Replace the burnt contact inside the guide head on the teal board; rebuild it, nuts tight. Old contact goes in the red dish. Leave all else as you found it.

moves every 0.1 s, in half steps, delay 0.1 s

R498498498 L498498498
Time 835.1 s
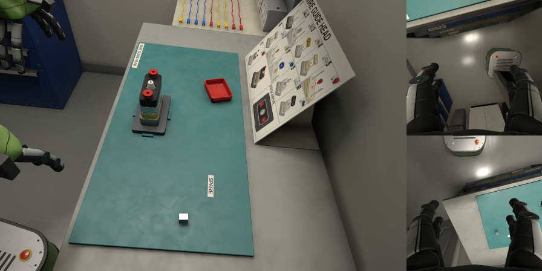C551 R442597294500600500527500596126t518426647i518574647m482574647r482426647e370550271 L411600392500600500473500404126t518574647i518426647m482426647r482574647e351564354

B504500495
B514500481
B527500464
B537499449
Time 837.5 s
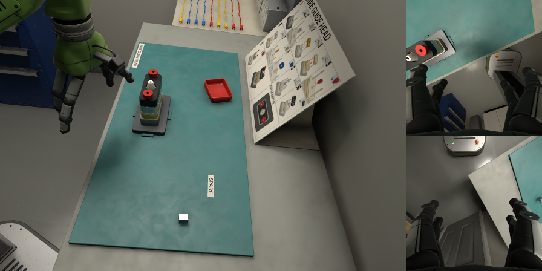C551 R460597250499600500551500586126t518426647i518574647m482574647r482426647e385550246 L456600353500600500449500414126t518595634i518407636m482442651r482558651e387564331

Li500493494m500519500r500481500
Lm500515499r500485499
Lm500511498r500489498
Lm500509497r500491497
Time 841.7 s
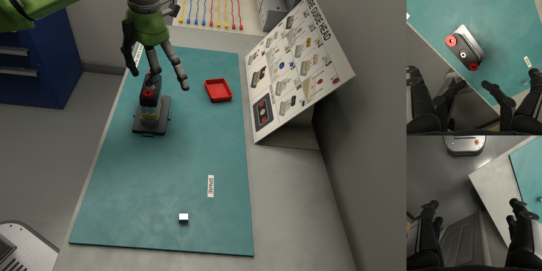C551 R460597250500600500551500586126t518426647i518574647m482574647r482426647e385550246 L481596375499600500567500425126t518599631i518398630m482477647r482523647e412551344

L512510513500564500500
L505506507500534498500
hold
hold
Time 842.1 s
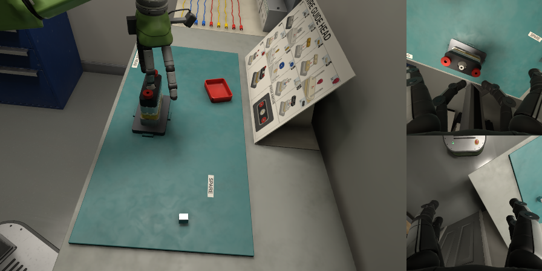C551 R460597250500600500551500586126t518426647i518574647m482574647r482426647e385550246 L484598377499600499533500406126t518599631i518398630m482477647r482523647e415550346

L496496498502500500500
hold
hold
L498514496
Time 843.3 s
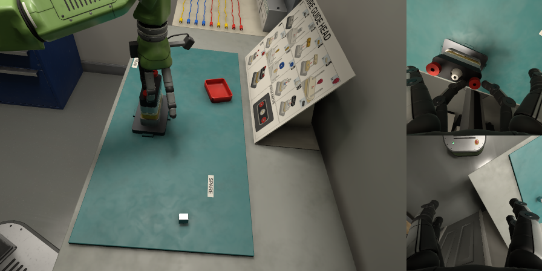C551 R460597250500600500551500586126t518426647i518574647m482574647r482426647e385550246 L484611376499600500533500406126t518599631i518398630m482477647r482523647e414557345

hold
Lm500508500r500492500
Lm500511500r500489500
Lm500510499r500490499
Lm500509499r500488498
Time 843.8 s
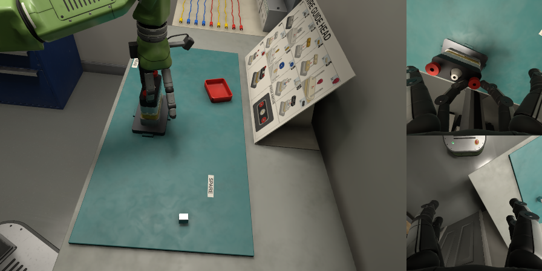C551 R460597250500600500551500586126t518426647i518574647m482574647r482426647e385550246 L484611376499600500533500406126t518599631i518398630m482482648r482519648e414557344

Lm500514497r500486497
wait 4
L493500507500450500500i500498498
L487500512500400500500
L483500512500378500500
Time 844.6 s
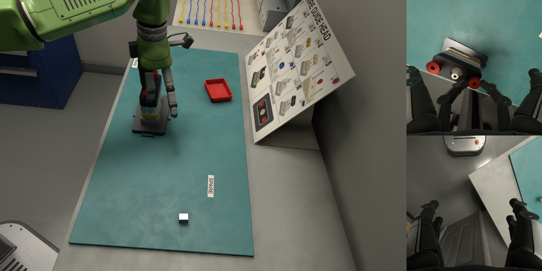C551 R460597250500600500551500586126t518426647i518574647m482574647r482426647e385550246 L483610376499600500545500411126t518599631i518398630m482483649r482518649e414558345

L481500508500378500500
L478500505502378500500
L478500501502378500500
L477500497500376500500
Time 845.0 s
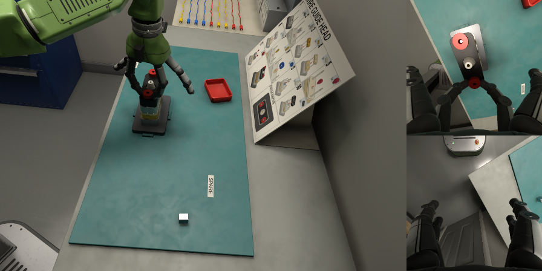C551 R460597250500600500551500586126t518426647i518574647m482574647r482426647e385550246 L480610378500600500597500478126t518599631i518398630m482483649r482518649e412562345

L479500492500376500500
L481500490500378502500
L484500486500378502500
L488500483500378500500
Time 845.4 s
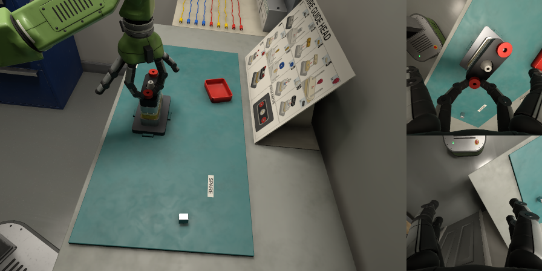C551 R460597250500600500551500586126t518426647i518574647m482574647r482426647e385550246 L477610377500600500578500562126t518599631i518398630m482484649r482519649e410568344

L492500481500378500500e497510492
L496500480500378500500e499500492
L500500480500378500500e501498494
L504500481498378500500e506500497
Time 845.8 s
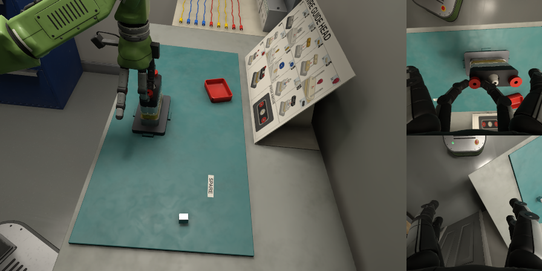C551 R460597250500600500551500586126t518426647i518574647m482574647r482426647e385549246 L475610374500600500500500600126t518599631i518398630m482484649r482519649e408570343

R498498498 L506500483498380500500e510498497
L510500485500380500500e512498499
L513500488500378500500e516500500
L515500492498378500500e516498502
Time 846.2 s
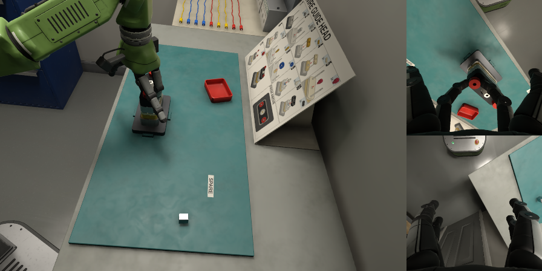C551 R460597250500600500551500586126t518426647i518574647m482574647r482426647e385549246 L477610371500600501423499564126t518599631i518398630m482484649r482519649e409570342

L516500496498378500500e517498506
L516500500500378500500e517500506
L515500504500378500500
L513500509500378498500e515504508
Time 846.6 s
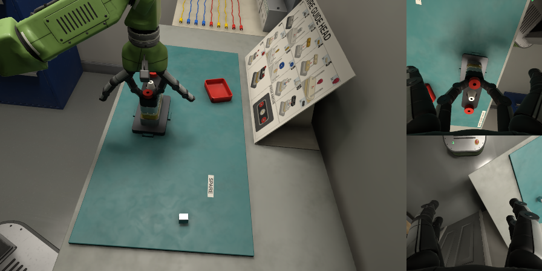C551 R460597250500600500551500586126t518426647i518574647m482574647r482426647e385550246 L481610370499600500402499479126t518599631i518398630m482484649r482519649e413570342

L509500511500388498500
L505498507500428498500
L500500502500472500500
hold
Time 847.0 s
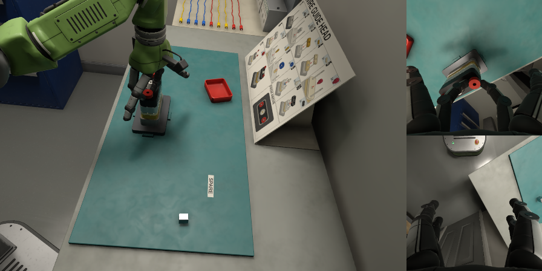C551 R460597250500600500551500586126t518426647i518574647m482574647r482426647e385550246 L484610372499600500442500418126t518599631i518398630m482484649r482518649e416571344

hold
Lm500496500r500502500
Lm500493500r500504500
Lm500491500r500505500
Lm500494500r500503500
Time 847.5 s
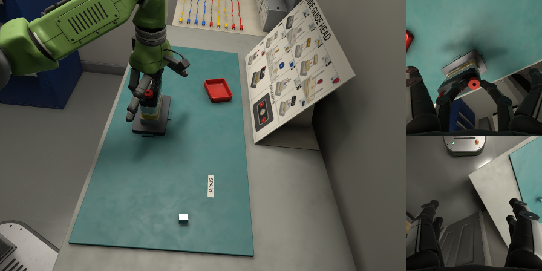C551 R460597250500600500551500586126t518426647i518574647m482574647r482426647e385550246 L484610372499600500444499417126t518599631i518398630m482480649r482520649e416571344

Li500499498m500499499r500501499
L496496500m500502498r500500498
Li500498498
Li500496496
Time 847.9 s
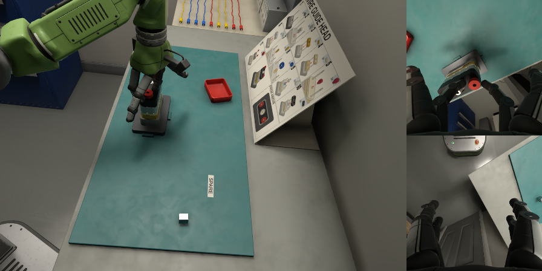C551 R460597250500600500551500586126t518426647i518574647m482574647r482426647e385550246 L484611372499600500444499417126t518599631i518400631m482477648r482522648e416571344

Lr500500499
Lr500500499
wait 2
L491492493500550498500i500495495m500500499
L484488488500598498500
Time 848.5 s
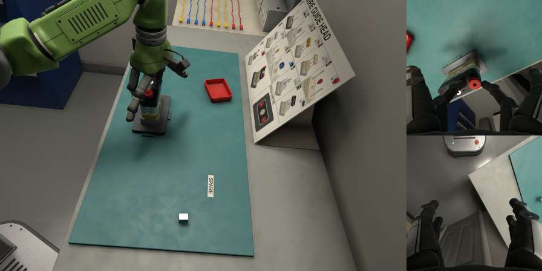C551 R460597250500600500551500586126t518426647i518574647m482574647r482426647e385550246 L484610372499600500441499419126t518599631i518399631m482478647r482522647e416571344

L480490488500620500500i500496496
L479494492500622500500
L477496497500622500500
L478498501500620500500
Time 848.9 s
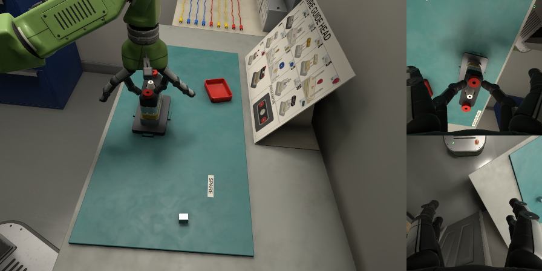C551 R460597250500600500551500586126t518426647i518574647m482574647r482426647e385550246 L480609370500600500400500493126t518599631i518398630m482478646r482522647e412568342

L480498504500620502500
L481498508500620502500
L483498512500622500500
L485498514500622500500
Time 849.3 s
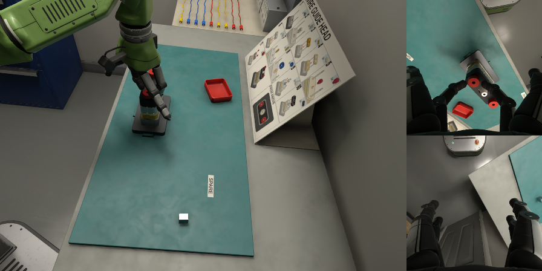C551 R460597250500600500551500586126t518426647i518574647m482574647r482426647e385550246 L476609371500600500431500573126t518599631i518398630m482478646r482522647e408564341

L490498515500620500500
L494498517500620500500
L498496518500622500500
L502496518500622500500
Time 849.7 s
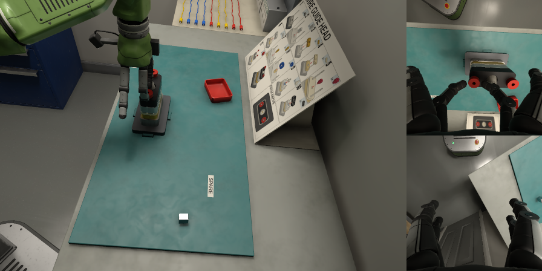C551 R460597250500600500551500586126t518426647i518574647m482574647r482426647e385550246 L475609375500600500514500599126t518599631i518398630m482478646r482522647e406560342

L506498515500620500500
L510498513500620500500e515488508
L511498511500622498500e515490508
L513498507500622498500e515492506
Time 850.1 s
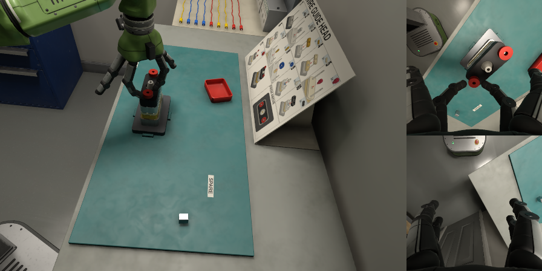C551 R460597250500600500551500586126t518426647i518574647m482574647r482426647e385550246 L477609378499600500585501552126t518599631i518398630m482478646r482522647e409556344

L514498502500620498500e517494506
L516498498500620500500
L515498494500622498500
L515500490500622498500e510492499
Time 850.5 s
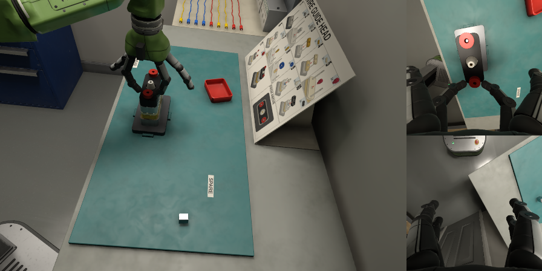C551 R460597250500600500551500586126t518426647i518574647m482574647r482426647e385550246 L481609379499600500594501466126t518599631i518398630m482478646r482522647e412554345

L511506487500622498500e508498497
L506506485500612498500
L501502490500572498500
hold
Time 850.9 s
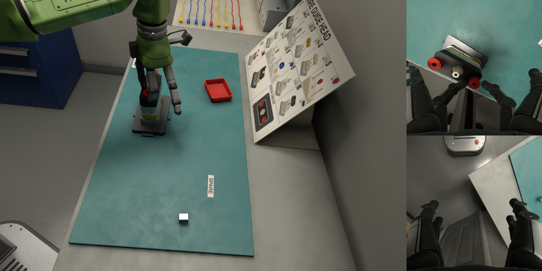C551 R460597250500600500551500586126t518426647i518574647m482574647r482426647e385549246 L484610376499600500539500408126t518599631i518398630m482478646r482522647e413552345

L498498498500504500500
hold
hold
Lm500509500r500491500
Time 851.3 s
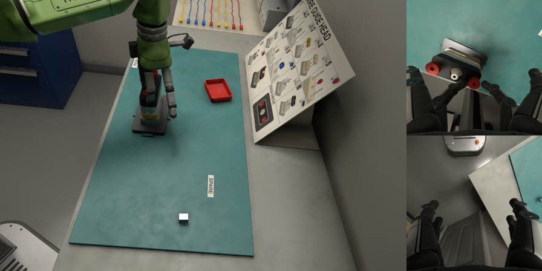C551 R460597250500600500551500586126t518426647i518574647m482574647r482426647e385550246 L484611376499600500534500406126t518599631i518398630m482478646r482522647e413552344

Lm500510501r500490500
Lm500509500r500491500
Lm500511499r500489499
Lm500513498r500487498
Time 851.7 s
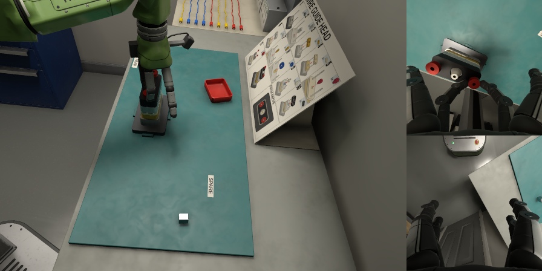C551 R460597250500600500551500586126t518426647i518574647m482574647r482426647e385549246 L484610376499600500534500406126t518599631i518398630m482482648r482519649e413551344

Lm500513497
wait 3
L493500507502450500500
L489500511502402500500
L483502512500380500500
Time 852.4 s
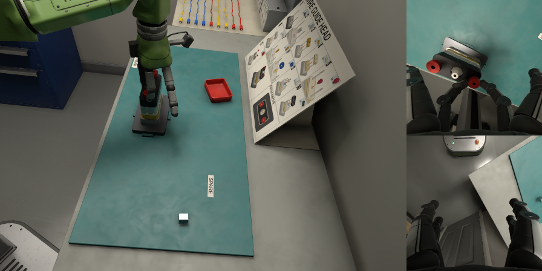C551 R460597250500600500551500586126t518426647i518574647m482574647r482426647e385549246 L484610376499600500546500411126t518599631i518398630m482483649r482518650e413552345

L481500508500378500500
L480500504500376500500
L478502501502376500500
L479500496502376500500
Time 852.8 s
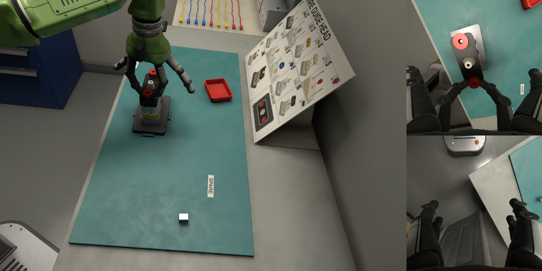C551 R460597250500600500551500586126t518426647i518574647m482574647r482426647e385549246 L481610378500600500598500479126t518599631i518398630m482483649r482518650e412557345

L481500492500378500500
L483502490500378500500
L484502486500378500500
L488500483500378500500
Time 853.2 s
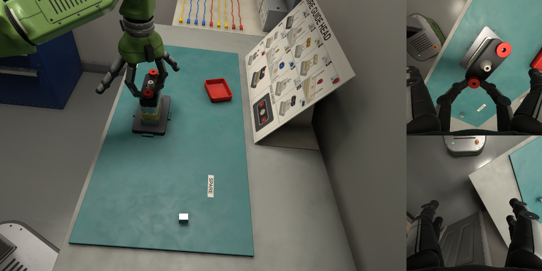C551 R460597250500600500551500586126t518426647i518574647m482574647r482426647e385549246 L477610378500600500578500563126t518599631i518398630m482482649r482518650e409562344

L492500481498378502500
L496500480498376502500e502514496
L500502482500378500500
L504502481500378500500
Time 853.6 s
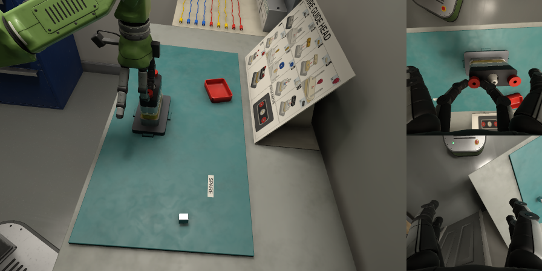C551 R460597250500600500551500586126t518426647i518574647m482574647r482426647e385550246 L476610374500600500500500600126t518599631i518398630m482483649r482518650e408567342

L508500483498378500500e510512499
L511500487498378500500e510502501
L513500488500378500500e512502501
L515500492500378500500e514502502
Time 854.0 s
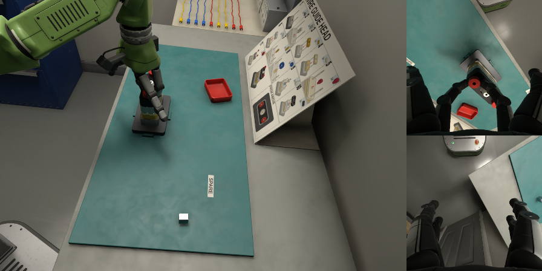C551 R460597250500600500551500586126t518426647i518574647m482574647r482426647e385550246 L477610371500600500422500563126t518599631i518398630m482483649r482518650e409569342

L516500496500378500500
L516500502500378500500e517502506
L515500506500378498500e515498506
L513500509500378498500
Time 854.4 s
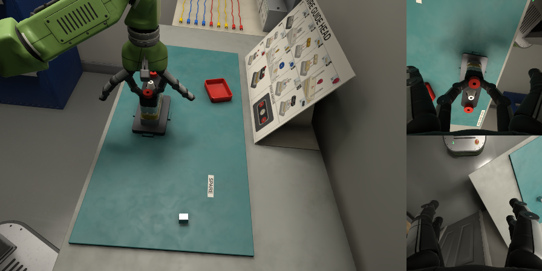C551 R460597250500600500551500586126t518426647i518574647m482574647r482426647e385550246 L481610370499600501402499478126t518599631i518398630m482483649r482519650e413570342

L509500511500388498500
L505500507500428498500
hold
L496500500500496500500
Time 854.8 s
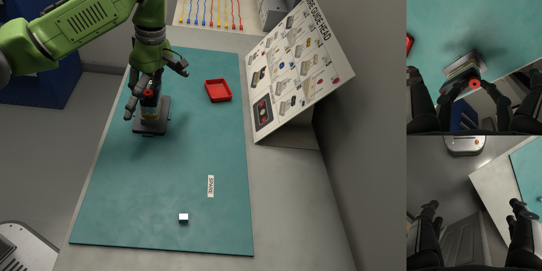C551 R460597250500600500551500586126t518426647i518574647m482574647r482426647e385550246 L484610372499600500443500418126t518599631i518398630m482484649r482519650e416571344

hold
hold
Lm500496500r500502500
Lm500493500r500504500
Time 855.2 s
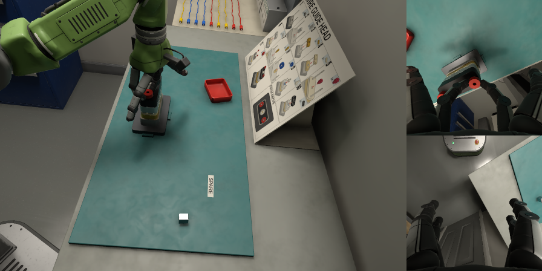C551 R460597250500600500551500586126t518426647i518574647m482574647r482426647e385550246 L483610372499600500445499416126t518599631i518398630m482483649r482519650e416571344

Lm500491500r500505500
Lm500495500r500503500
Lm500500499r500500499
Lr500499498
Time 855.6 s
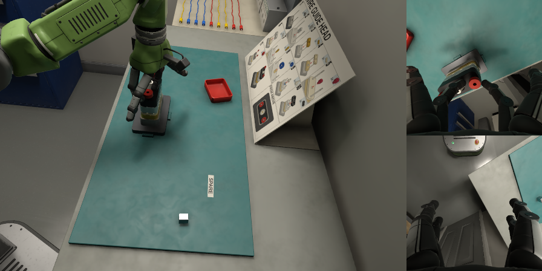C551 R460597250500600500551500586126t518426647i518574647m482574647r482426647e385550246 L483610372499600500445499417126t518599631i518398629m482477648r482522649e416571344

Lm500501498
L498498498r500501498
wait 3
L491492493500550498500
L484488488500600498500
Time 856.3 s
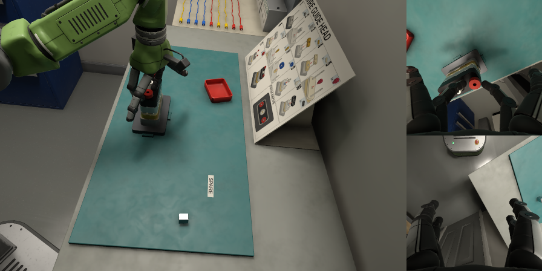C551 R460597250500600500551500586126t518426647i518574647m482574647r482426647e385550246 L484610372499600500442500419126t518599631i518398629m482477647r482523647e416571344

L480490488500620500500
L481492490500620500500
L479496496500622500500
L478498501500622500500
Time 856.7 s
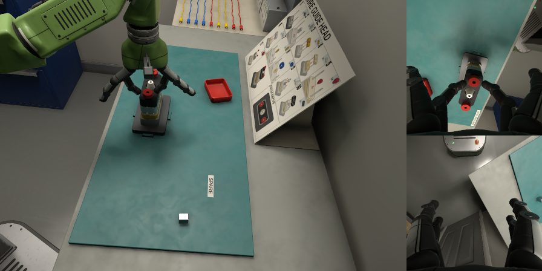C551 R460597250500600500551500586126t518426647i518574647m482574647r482426647e385550246 L480608370500600500400500492126t518599631i518397629m482477647r482523647e412568342

L478498505500620502500
L481498508500620502500
L483498512500622500500
L487498514500622500500
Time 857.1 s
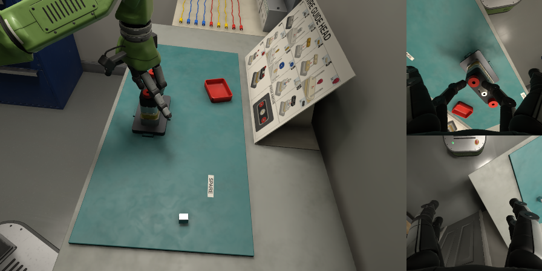C551 R460597250500600500551500586126t518426647i518574647m482574647r482426647e385550246 L476609371500600500431500572126t518599631i518397629m482477647r482523647e408565341

L490498515500622500500
L494498517500622500500
Re502502500 L498498518500620500500e503470506
Re502504500 L502498518500620500500e507474507
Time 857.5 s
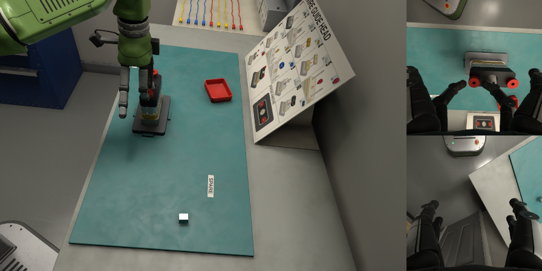C551 R460597250500600500551500586126t518426647i518574647m482574647r482426647e385550246 L475609375500600500513500599126t518599631i518397629m482477647r482523647e407560342

Re502504500 L506498515500622500500e511484509
L510500513500622500500e513494509
L513496511502620498500
L513498507500620498500
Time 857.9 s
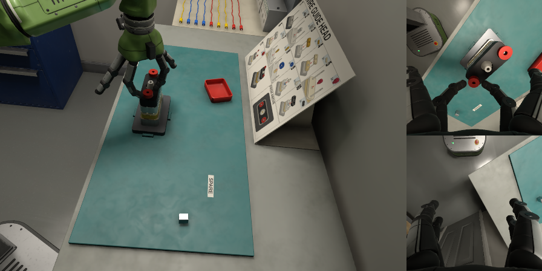C551 R460597250500600500551500586126t518426647i518574647m482574647r482426647e385551246 L477609378499600500585501552126t518599631i518397629m482477647r482523647e409556344

L514496502500622498500e517492506
Re502504500 L516496498500622498500e517490504
L515500492500622500500e514492502
L513500490500622498500e512494501
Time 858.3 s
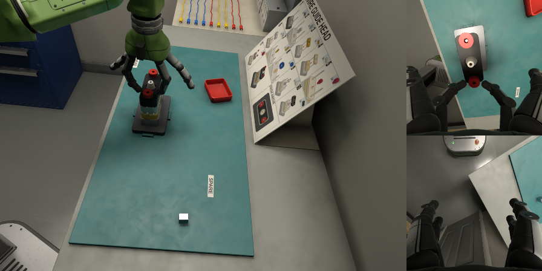C551 R460597250500600500551500586126t518426647i518574647m482574647r482426647e385551246 L481609378499600500594500467126t518599631i518397629m482477647r482523647e412554345

L511506487500622498500
L508504485500612498500
L503502490500572500500
L498500496
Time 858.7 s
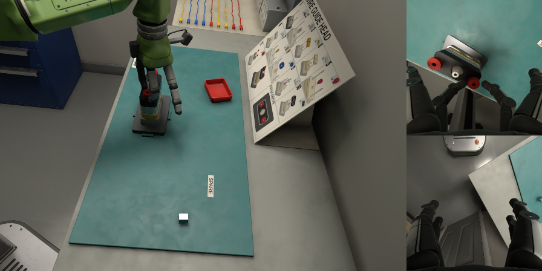C551 R460597250500600500551500586126t518426647i518574647m482574647r482426647e385551246 L484610376499600500539500408126t518599631i518397629m482477647r482523647e414552344

hold
hold
Lm500511500r500489500
hold
Lr500490499
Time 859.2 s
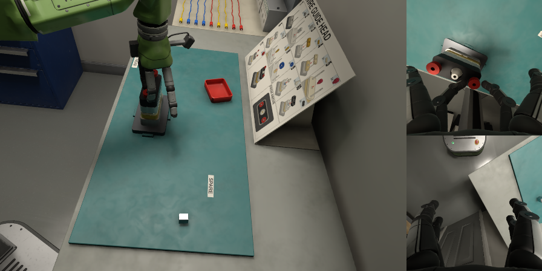C551 R460597250500600500551500586126t518426647i518574647m482574647r482426647e385551246 L484610376499600500535500406126t518599631i518397629m482479647r482521647e414551344

Lm500512498r500487498
Lm500514496r500486497
hold
Lm500514496
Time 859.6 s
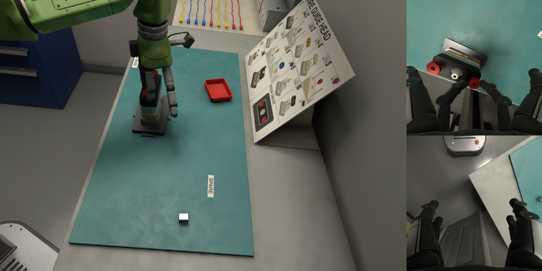C551 R460597250500600500551500586126t518426647i518574647m482574647r482426647e385551246 L484610376499600500535500406126t518599631i518397629m482482649r482518649e414551344

hold
hold
L493500505500452498500
L487500512502402500500
L484500514500378500500
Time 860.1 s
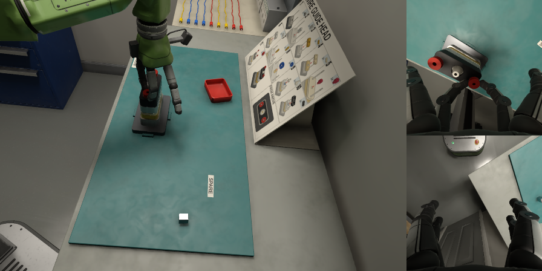C551 R460597250500600500551500586126t518426647i518574647m482574647r482426647e385551246 L483610377500600500555500416126t518599631i518397629m482482649r482518649e413552345

L481500510500376500500
L479500507502376500500
L478500501502378500500
L477500497500378500500
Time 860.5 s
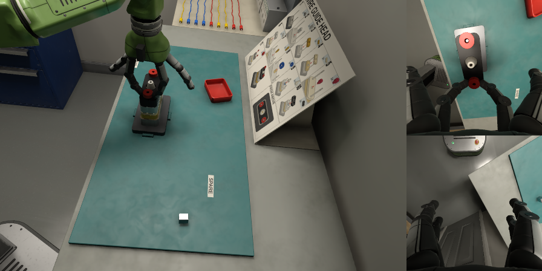C551 R460597250500600500551500586126t518426647i518574647m482574647r482426647e385551246 L480610379500600500600500490126t518599631i518397629m482482649r482518649e412557345

L479500494500376500500
L481502490500376500500
L482500486500378502500
Re502490500 L486500484500378502500
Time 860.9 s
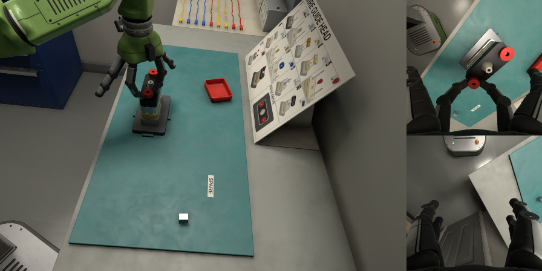C551 R460597250500600500551500586126t518426647i518574647m482574647r482426647e385551246 L476610377500600500570500571126t518599631i518397629m482482649r482518649e409562344

L490502481500378500500
L494500481500378500500
L498500480498378500500
L504500481498378500500
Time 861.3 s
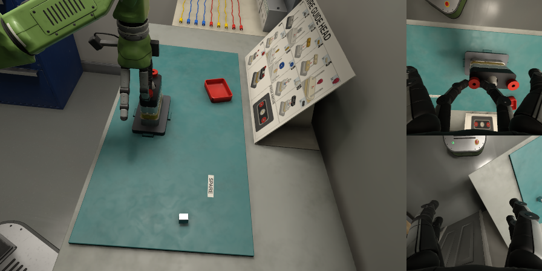C551 R460597250500600500551500586126t518426647i518574647m482574647r482426647e385550246 L475610374500600500488500599126t518599631i518397629m482482649r482518649e408567342

L508500483500378500500
L510500485500378500500
L513500488498378500500
L515500492498378500500
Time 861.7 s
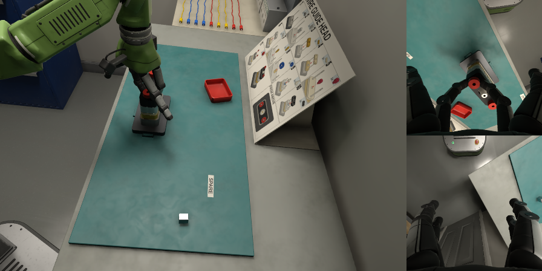C551 R460597250500600500551500586126t518426647i518574647m482574647r482426647e385550246 L477610370500600501415500553126t518599631i518397629m482482649r482518649e410572342

L516500496500378500500
L516500500500380500500
L515500504500380500500
L513500509500378500500
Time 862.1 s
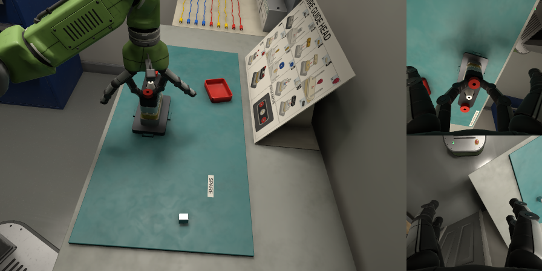C551 R460597250500600500551500586126t518426647i518574647m482574647r482426647e385550246 L481610370499600500405499468126t518599631i518397629m482483649r482518649e414575343

L509500511500386498500
L503500508500428498500
L498500502500472498500
hold
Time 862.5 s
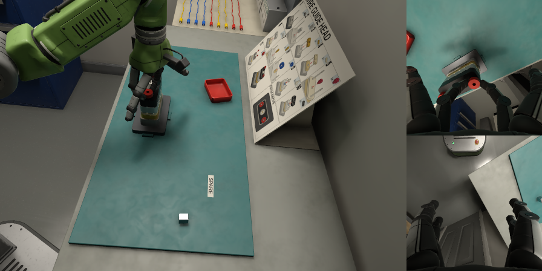C551 R460597250500600500551500586126t518426647i518574647m482574647r482426647e385550246 L484610372499600500445500417126t518599631i518397629m482483649r482518649e417575344

hold
Lm500495500r500505500
Lm500492500r500508500
Lm500491500r500510500
Lm500495500r500504500
